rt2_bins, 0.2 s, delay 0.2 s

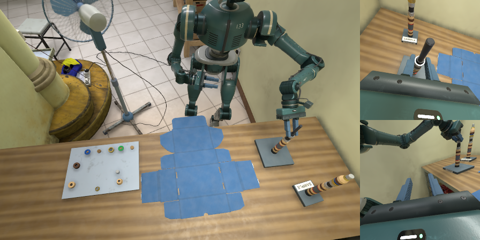R 303 -18 162, 11 99 1, 99 -11 1, 42. L 624 317 211, 74 22 -64, 29 -96 0, 26. Base. Camera 1094 -158 967, -54 -4 -84, -10 99 1

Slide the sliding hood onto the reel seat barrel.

0 128 128 128 128 128 128 158 128 128 128 128 128 128 212 128 128 128
